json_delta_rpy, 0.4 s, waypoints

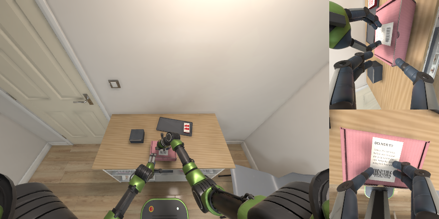R 513 7 110, 17 -2 -98, 19 -98 5, 41, tips 0 -32 147, 12 26 147, -12 27 147. L 415 74 143, 80 -18 -57, -58 3 -82, 49, tips 0 34 146, 12 -32 147, -12 -33 146. Base. Camera 112 1 1032, 67 -1 -75, -1 -100 0

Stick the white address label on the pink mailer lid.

{"right": {"position": {"x": -27.6, "y": -0.4, "z": -20.8}, "rotation": {"roll": -0.1, "pitch": 0.1, "yaw": 0.1}, "grip": 0.29, "thumb": {"thumb_x": 0.0, "thumb_y": 4.1, "thumb_z": -1.5}, "index": {"index_x": 0.0, "index_y": -0.5, "index_z": 0.0}, "middle": {"middle_x": 0.0, "middle_y": -0.4, "middle_z": 0.0}}, "left": {"position": {"x": -2.5, "y": 44.8, "z": 22.3}, "rotation": {"roll": 0.2, "pitch": -0.3, "yaw": 0.2}, "grip": 0.40, "thumb": {"thumb_x": 0.0, "thumb_y": 0.1, "thumb_z": -0.1}, "index": {"index_x": 0.0, "index_y": -0.2, "index_z": -0.1}, "middle": {"middle_x": 0.0, "middle_y": -0.7, "middle_z": -0.1}}, "base": {"forward": -0.2, "left": -0.2, "turn_left": 0.0}}
